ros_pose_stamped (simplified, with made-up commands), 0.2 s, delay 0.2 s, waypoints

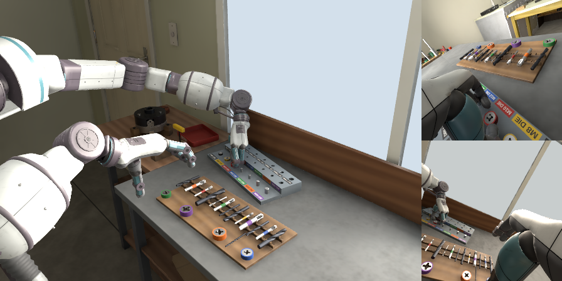R 578 162 282, 12 38 -92, 58 72 37, 119, tips 21 -14 152, 30 130 154, 6 130 154. L 551 694 21, -8 -12 -99, -50 87 -6, 20, tips 24 -30 133, 25 -86 135, 9 -55 88. Base. Camera 1068 -556 790, -40 81 -44, 91 42 -5
right_pose: {position: {x: 0.5778, y: 0.1622, z: 0.2818}, orientation: {x: -0.311, y: -0.929, z: -0.203, w: 0.004}}
right_gripper: {position: 0.1190}
right_thumb: {thumb_x: 0.0213, thumb_y: -0.0136, thumb_z: 0.1519}
right_index: {index_x: 0.0299, index_y: 0.1296, index_z: 0.1536}
right_middle: {middle_x: 0.0058, middle_y: 0.1303, middle_z: 0.1545}
left_pose: {position: {x: 0.5513, y: 0.6940, z: 0.0206}, orientation: {x: 0.256, y: -0.964, z: 0.047, w: 0.055}}
left_gripper: {position: 0.0203}
left_thumb: {thumb_x: 0.0241, thumb_y: -0.0295, thumb_z: 0.1332}
left_index: {index_x: 0.0253, index_y: -0.0856, index_z: 0.1350}
left_middle: {middle_x: 0.0087, middle_y: -0.0549, middle_z: 0.0881}
base: {forward: 0.0000, left: 0.0000, turn_left: 0.000}

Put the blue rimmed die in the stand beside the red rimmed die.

right_pose: {position: {x: 0.5779, y: 0.1619, z: 0.2823}, orientation: {x: -0.315, y: -0.927, z: -0.203, w: 0.003}}
right_thumb: {thumb_x: 0.0212, thumb_y: -0.0135, thumb_z: 0.1519}
right_index: {index_x: 0.0300, index_y: 0.1295, index_z: 0.1536}
right_middle: {middle_x: 0.0057, middle_y: 0.1302, middle_z: 0.1545}
left_pose: {position: {x: 0.5510, y: 0.6944, z: 0.0753}, orientation: {x: 0.256, y: -0.965, z: 0.041, w: 0.052}}
left_gripper: {position: 0.0179}
left_thumb: {thumb_x: 0.0240, thumb_y: -0.0317, thumb_z: 0.1331}
left_index: {index_x: 0.0255, index_y: -0.0853, index_z: 0.1349}
left_middle: {middle_x: 0.0087, middle_y: -0.0547, middle_z: 0.0919}
base: {forward: 0.0006, left: 0.0003, turn_left: 0.001}
